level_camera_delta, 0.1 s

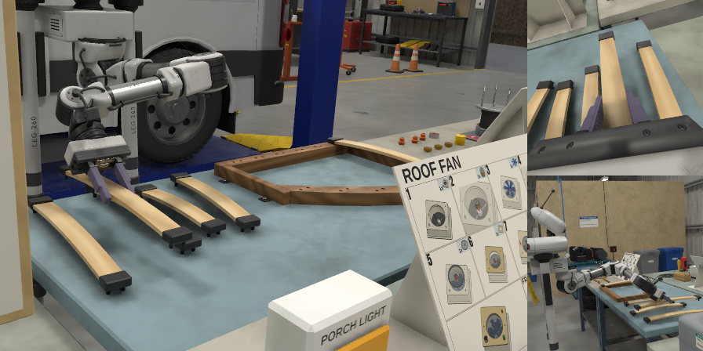R -249 397 1054, 53 59 -60, -75 0 -66, 38. Base. Camera 479, 2 31 95, 100 -6 0

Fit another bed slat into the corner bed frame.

R505498504500500500462
